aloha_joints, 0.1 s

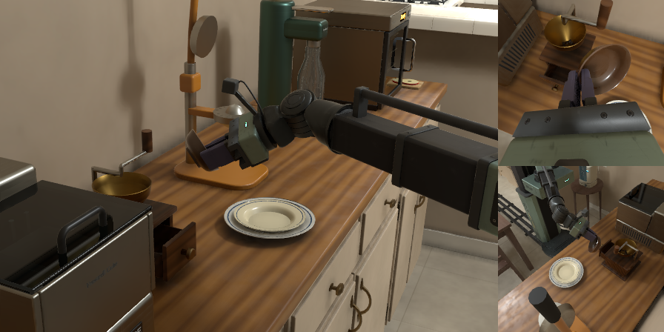R joints 28 116 116 53 -53 -76, 762 -239 200, 82 29 -49, 41 -90 17, 7. Torso joints 679. Camera 248 730 627, 38 -84 -38, -91 -42 2
[0.480, 0.116, 0.116, 0.919, -0.930, -1.334, 0.07, 0.679]

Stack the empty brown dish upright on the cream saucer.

[0.510, 0.117, 0.117, 0.689, -0.969, -1.445, 0.06, 0.679]
